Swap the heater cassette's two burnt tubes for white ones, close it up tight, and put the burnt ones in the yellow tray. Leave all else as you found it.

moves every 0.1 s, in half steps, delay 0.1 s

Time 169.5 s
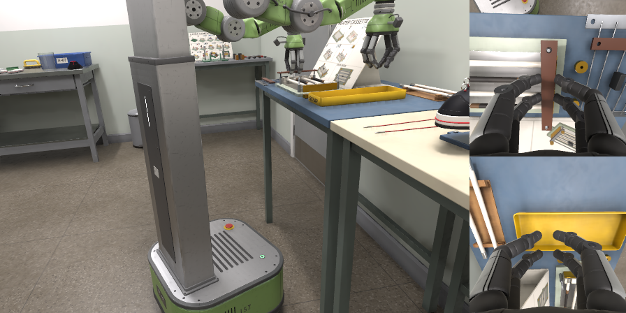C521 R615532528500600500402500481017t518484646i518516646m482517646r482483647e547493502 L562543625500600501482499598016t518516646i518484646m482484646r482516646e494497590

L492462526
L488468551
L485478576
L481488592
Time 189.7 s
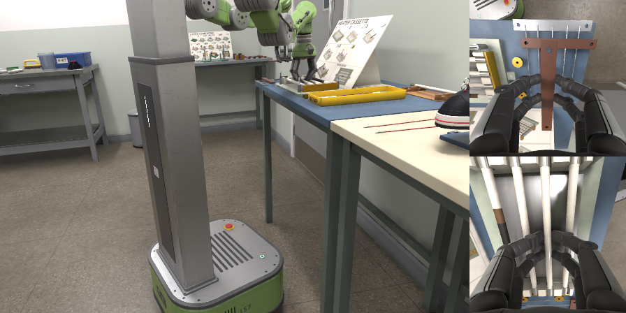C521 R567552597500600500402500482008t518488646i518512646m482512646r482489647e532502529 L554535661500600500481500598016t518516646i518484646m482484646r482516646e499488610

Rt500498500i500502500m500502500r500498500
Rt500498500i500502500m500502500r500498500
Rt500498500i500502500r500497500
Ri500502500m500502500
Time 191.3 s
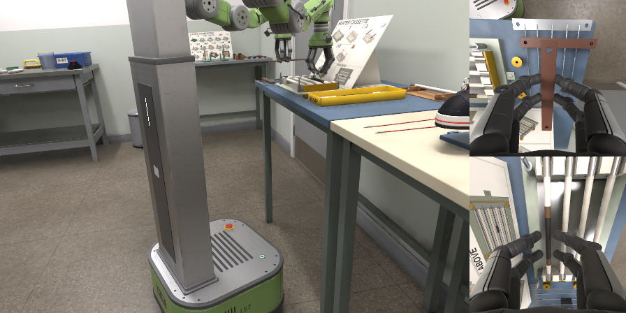C521 R584543600500600500402500481016t518483646i518516646m482516646r482484647e542493536 L555535662500600500482500598016t518516646i518484646m482484646r482516646e499488610

hold
R499502498
R499518498
R498532497
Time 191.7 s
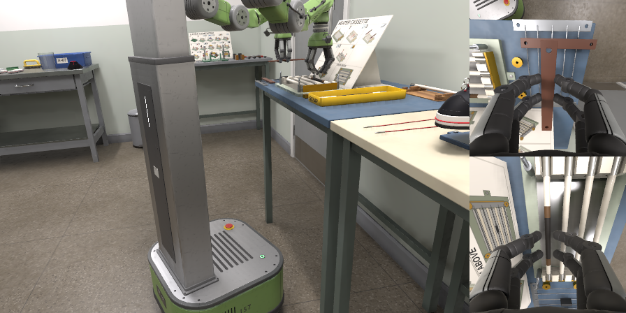C521 R584545600500600500402500481016t518483646i518516646m482516646r482484647e541493536 L554535662500600500481500598016t518516646i518484646m482484646r482516646e499488610

R498532497
R498526497502502499500t500502500i500499500m500498500r500503500
R498518497t500504500i500497500m500496500r500505500
R499510496m500496500r500505500
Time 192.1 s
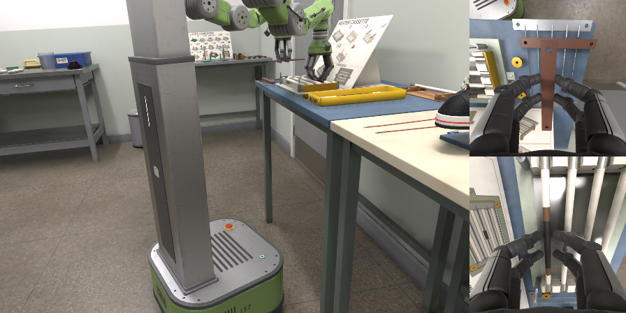C521 R583551600500600500402500482014t518485646i518515646m482515646r482486647e541495535 L554535662500600500481500598016t518516646i518484646m482484646r482516646e499488610

R500502497t500504501i500497501m500496501r500505500
Rt500504501i500496501m500496501r500501500
Rt500504500i500496500m500500499
Rt500502499i500497499m500496498r500504499
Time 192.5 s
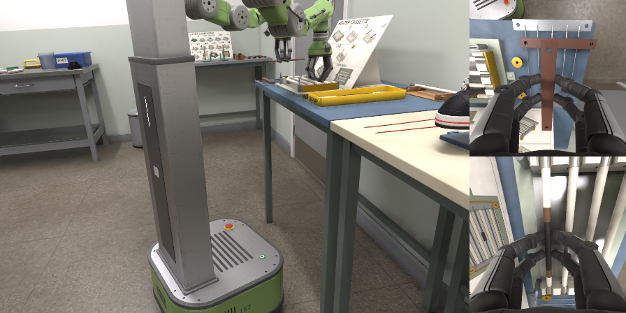C521 R584551600500600501402501482008t518489647i518513647m482513648r482488647e541495535 L554535662500600500482500598016t518516646i518484646m482484646r482516646e499488610

Rt500506497i500492496m500489496r500511496
Rt500510495i500486493m500483493r500517493
Rt500512494i500484492m500482492r500518491
Rr500517492
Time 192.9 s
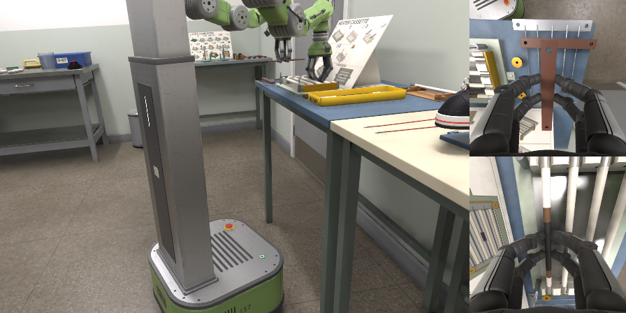C521 R584552600500600500402501482006t518490646i518511646m482511646r482490647e541495535 L554535662500600500481500598016t518516646i518484646m482484646r482516646e499488610

Rt500511495i500485493
hold
R499500496
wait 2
R500494497
R500488497
R500476497
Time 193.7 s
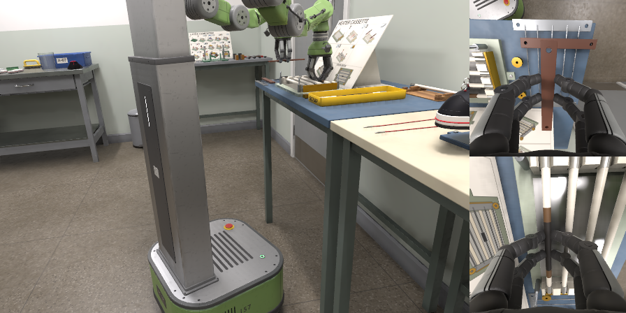C521 R584551600500600500402500482005t518490646i518511646m482511646r482490646e541495535 L554535662500600500481500598016t518516646i518484646m482484646r482516646e499488610

R499466496
R496456488499504498500
R491452474497512500500
R485456446498528501500
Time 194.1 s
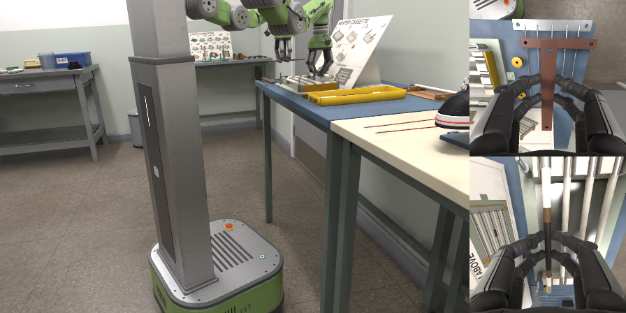C521 R583542597501600500401501486005t518490646i518511646m482511646r482490646e540494534 L554535662500600500482500598016t518516646i518484646m482484646r482516646e499488610

R477466420498542501500
R472480403497554500500
R473492395497560500500
R479498393497562500500
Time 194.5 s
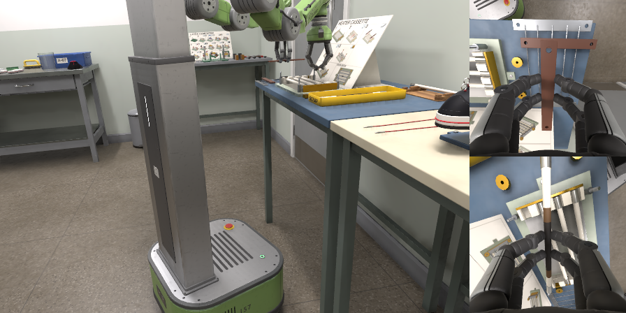C521 R578538578502600500402502522005t518490646i518511646m482511646r482490646e533500520 L554535661500600500482500598016t518516646i518484646m482484646r482516646e499488610

R489500393496562501500
R505502394496562501500
R519502393497562500500
R536500398497562500500
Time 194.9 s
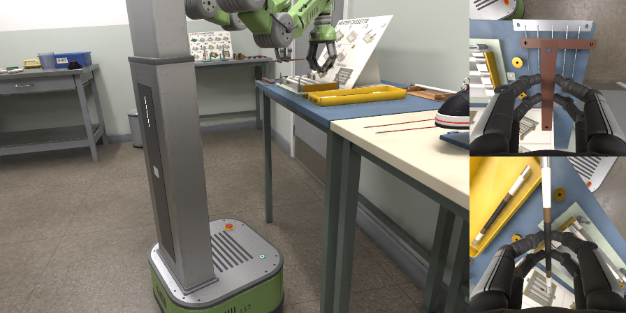C521 R578537556502600498422502563005t518490646i518511646m482511646r482490646e527503505 L554535662500600500482500598016t518516646i518484646m482484646r482516646e499488610

R551500404497562500500
R560502410496562498500
R566506415496562498500
R562514423496556498500
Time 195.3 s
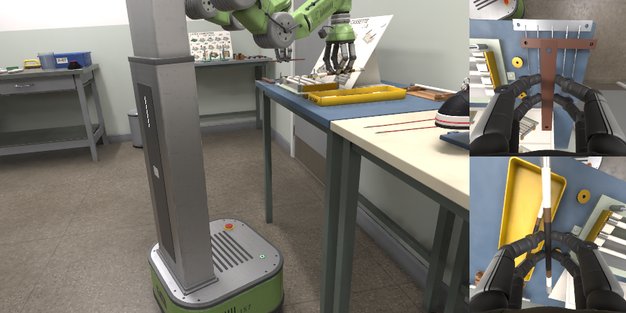C521 R591538537501600497458504591005t518490646i518511646m482511646r482490646e529503500 L554535661500600500481500598016t518516646i518484646m482484646r482516646e499488610

R555522431498546497500
R537530452498530497500
R518532477499516498500
R504520492499508498500
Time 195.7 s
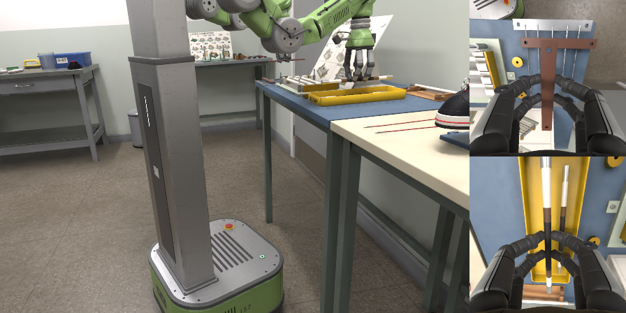C521 R599544527501600495481505598005t518490646i518511646m482511646r482490646e533507499 L555535661500600500481500598016t518516646i518484646m482484646r482516646e499488610

hold
R499498498
hold
R499502498
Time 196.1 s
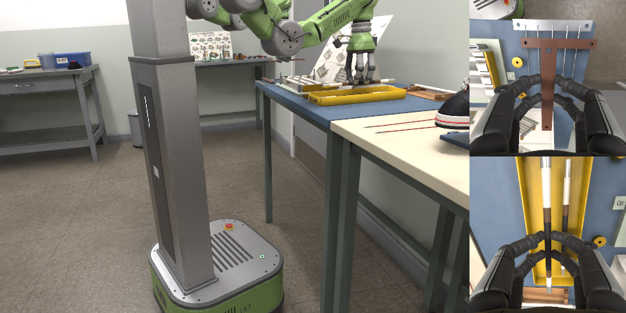C521 R600545526501600495483505598005t518490646i518511646m482511646r482490646e533508499 L554535661500600500481500598016t518516646i518484646m482484646r482516646e499488610

R497522500503498500500
R497542502
R498544501503500500500e493516498
R499534498e492508496
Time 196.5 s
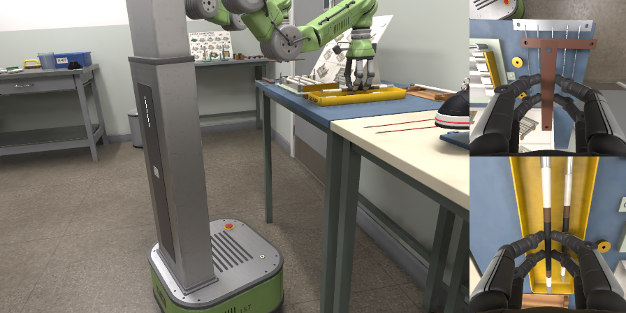C521 R600552527501600496482504598005t518490646i518511646m482511646r482490646e532511498 L555535661500600500481500598016t518516646i518484646m482484646r482516646e499488610

R498522497
R496512498
R497504500
R500502500t500508496i500489495m500487495r500513494
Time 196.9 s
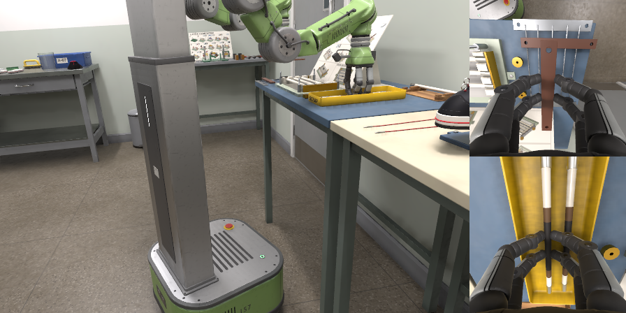C521 R599556527501600496482504598005t518490646i518511646m482511646r482490646e531512498 L554535661500600500481500598016t518516646i518484646m482484646r482516646e499488610

Rt500503499i500496499m500496499r500505499
R499498498t500499500i500501500m500501500r500499500
Rt500499500i500501500m500501500r500499500
Rt500498500i500502500m500501500r500498500
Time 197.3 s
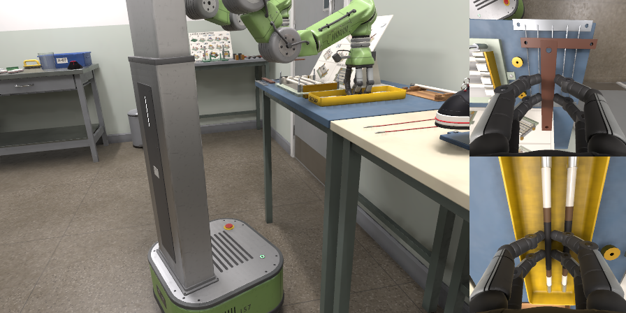C521 R599556527501600497482504598009t518488647i518513646m482513647r482488647e531512498 L555535661500600500481500598016t518516646i518484646m482484646r482516646e499488610

Rt500498500m500502500r500498500
Rm500502499r500498499
Rr500498500
Rt500499500m500501500r500498500
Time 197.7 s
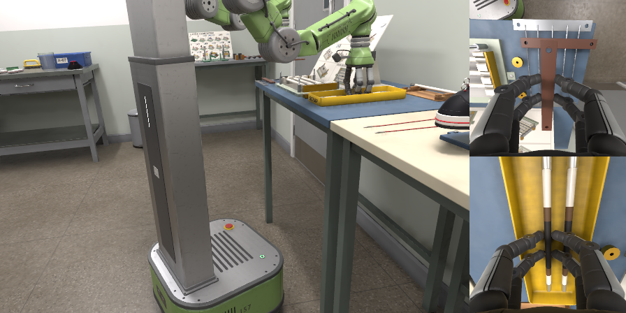C521 R599556527501600497482504598012t518486647i518514646m482515646r482486647e531512498 L554535661500600500481500598016t518516646i518484646m482484646r482516646e499488610

Rt500499500i500501500
Rt500499500
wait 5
R498498501
hold
hold
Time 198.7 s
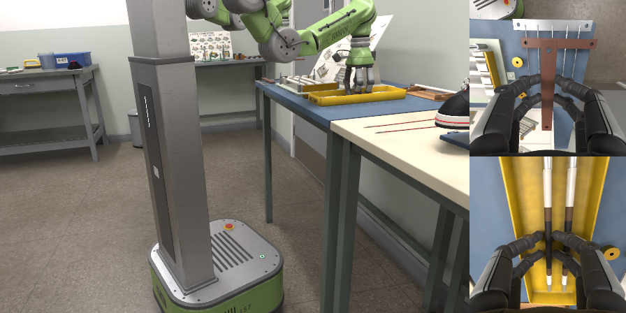C521 R599556527501600497482504598014t518485647i518515647m482515647r482485647e531512498 L555535661500600500481500598016t518516646i518484646m482484646r482516646e499488610

hold
R499480498
R500458497500498500500t500497500i500503500m500502500r500497500
R512444496502490499500
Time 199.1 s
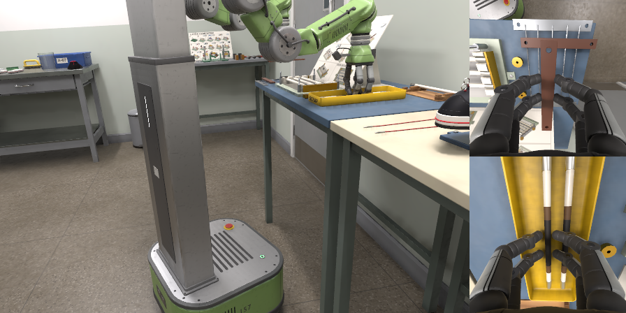C521 R600552527501600497482503598015t518485647i518515647m482516647r482484647e532511498 L555535661500600500481500598016t518516646i518484646m482484646r482516646e499488610

R529442496500480497500m500502500
R562452496501458494500e548460514 Le501502502
R592470496500438493500
R608486494500426490500
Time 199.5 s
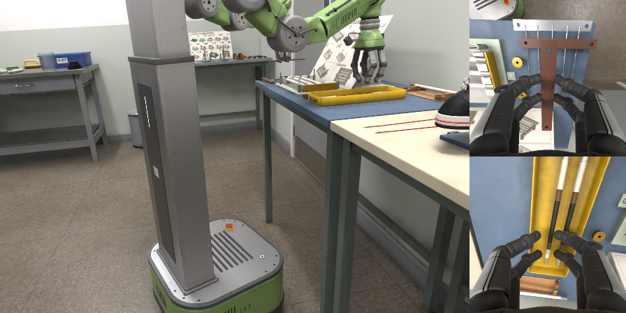C521 R612542527505600498454504589020t518482647i518518647m482517647r482482647e541503500 L554535662500600500481500598016t518516646i518484646m482484646r482516646e499488610

R611494491498420487500
R611496491496416485500
R610498493495418484500
R610498493494418482500
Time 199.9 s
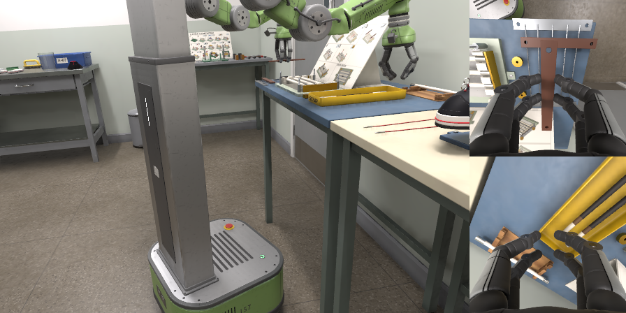C521 R637542525513599501412511547020t518482647i518518647m482517647r482482647e556497502 L555535661500600500481500598016t518516646i518484646m482484646r482516646e499488610

R610498493491418482500
R605498493490424483500
R596500495490434483500
R571506494494456485500
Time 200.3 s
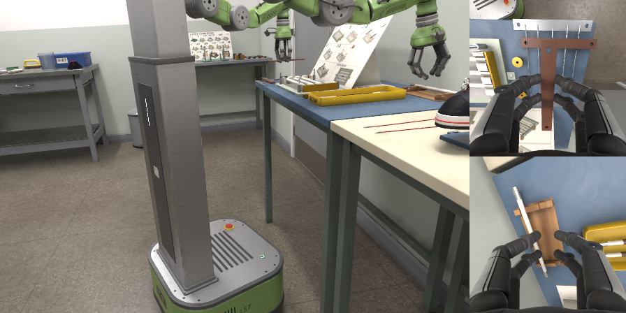C521 R660542524522598504403522493020t518482647i518518647m482517647r482482647e571487503 L555535661500600500481500598016t518516646i518484646m482484646r482516646e499488610

R542512496497476490500
R517508500
R503500500500498497500
hold
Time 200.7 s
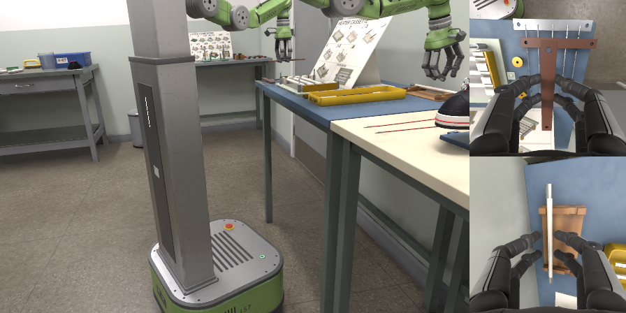C521 R666543524525597505405526482020t518482647i518518647m482517647r482482647e575484503 L555535661500600500481500598016t518516646i518484646m482484646r482516646e499488610

hold
R500508520e507504512 Le505508504
R500518537e513498520
R500532537498500501500e513490520
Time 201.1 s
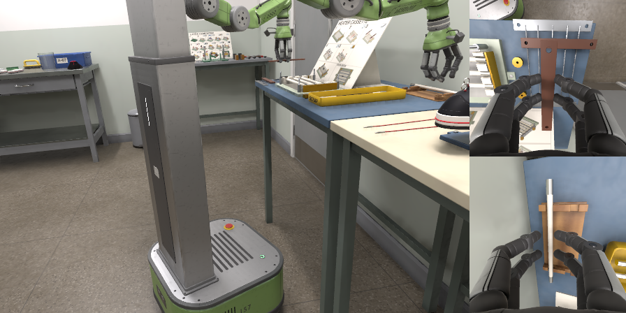C521 R666546528525597505405526482020t518482647i518518647m482517647r482482647e575485505 L554535661500600500482500598016t518516646i518484646m482484646r482516646e499490610

R500540527e516484518
R496542515e511490512
R497530502t500503500i500497500m500497500r500504500e508494504
R496518498t500505500i500495500m500494500r500506500e507496502
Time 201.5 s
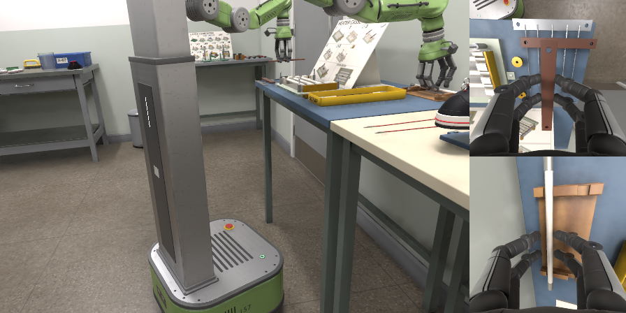C521 R667554532525597504405525482019t518483647i518518647m482517647r482482647e577483507 L555535662500600500482500598016t518516646i518484646m482484646r482516646e499490610

R496510498t500505500e506496501
Rt500505500i500495500m500494500r500506500e506496501
Rt500505500i500495500m500494500r500506500
Rt500503500i500495500m500499500r500501500
